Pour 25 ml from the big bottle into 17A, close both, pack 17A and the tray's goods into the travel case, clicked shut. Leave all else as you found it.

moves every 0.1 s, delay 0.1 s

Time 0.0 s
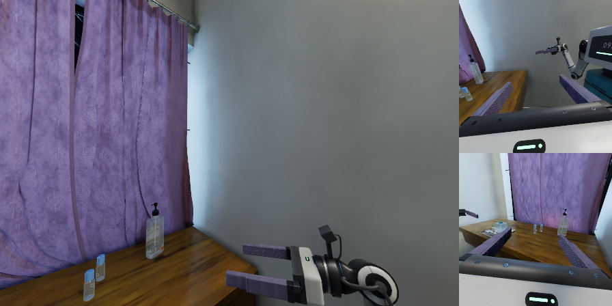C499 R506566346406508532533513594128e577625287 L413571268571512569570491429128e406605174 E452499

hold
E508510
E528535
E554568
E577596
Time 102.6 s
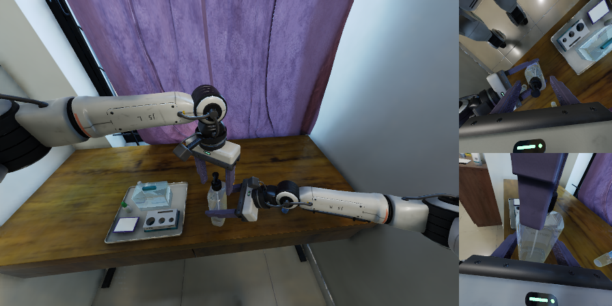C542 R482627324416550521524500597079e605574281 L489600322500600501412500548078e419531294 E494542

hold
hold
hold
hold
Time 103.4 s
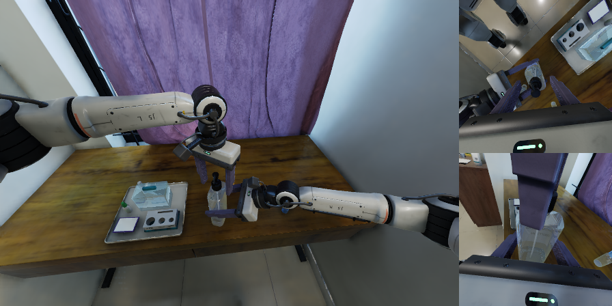C541 R485621321416550520523500597079e609568280 L492595319500600501411500546078e422525290 E494542

hold
hold
hold
hold
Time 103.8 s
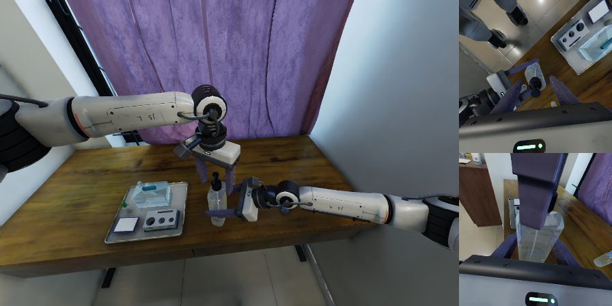C541 R485621321416550520523500597079e609568280 L492595319500600501411500546078e422525290 E494542

hold
hold
hold
hold
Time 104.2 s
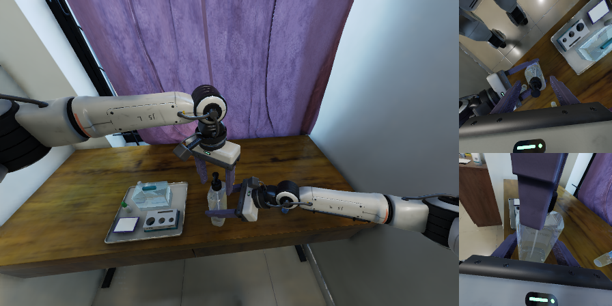C541 R485621321416550520523500597079e609568280 L492595319500600501411500546078e422525290 E494542

hold
hold
hold
hold
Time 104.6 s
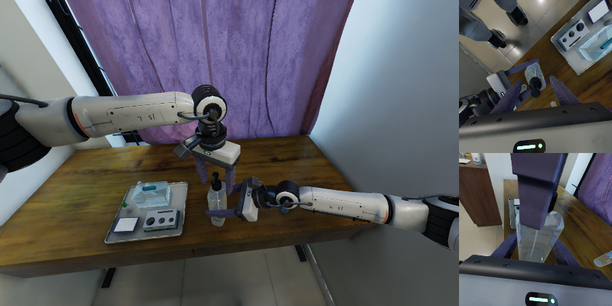C541 R485621321416550520523500597079e609568280 L492595319500600501411500546078e422525290 E494542

hold
hold
hold
hold
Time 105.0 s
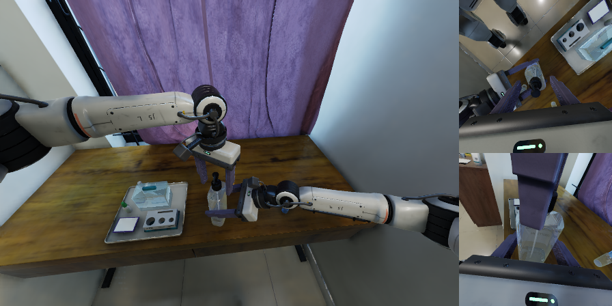C541 R485621321416550520523500597079e609568280 L492595319500600501411500546078e422525290 E494542

hold
hold
hold
hold
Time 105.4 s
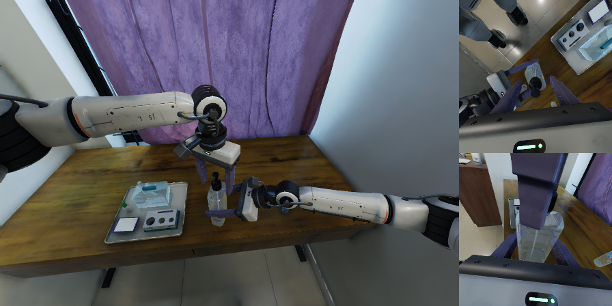C541 R485621321416550520523500597079e609568280 L492595319500600501411500546078e422525290 E494542

hold
hold
hold
hold
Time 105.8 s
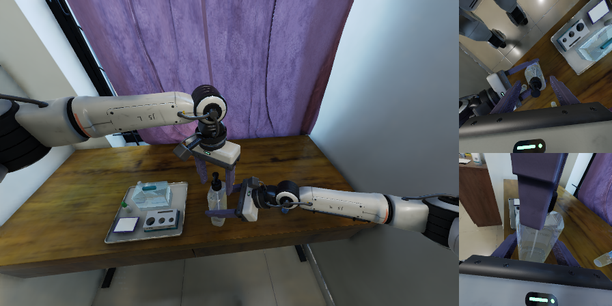C541 R485621321416550520523500597079e609568280 L492595319500600501411500546078e422525290 E494542

hold
hold
hold
hold
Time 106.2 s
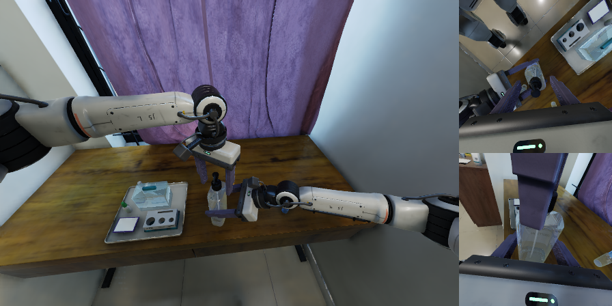C541 R485621321416550520523500597079e609568280 L492595319500600501411500546078e422525290 E494542

hold
hold
hold
hold
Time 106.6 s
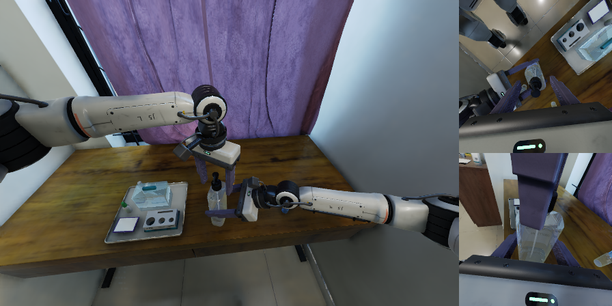C541 R485621321416550520523500597079e609568280 L492595319500600501411500546078e422525290 E494542

hold
hold
hold
hold
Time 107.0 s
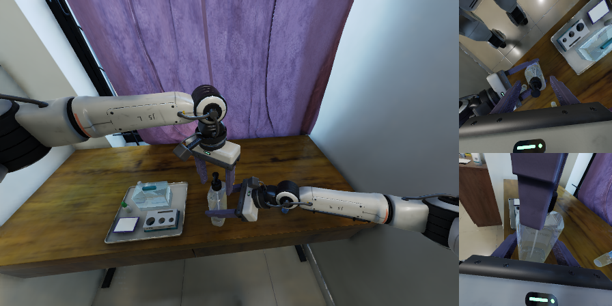C541 R485621321416550520523500597079e609568280 L492595319500600501411500546078e422525290 E494542

hold
hold
hold
hold
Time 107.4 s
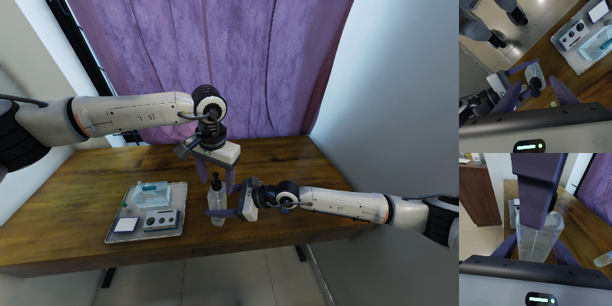C541 R485621321416550520523500597079e609568280 L492595319500600501411500546078e422525290 E494542

hold
hold
hold
hold
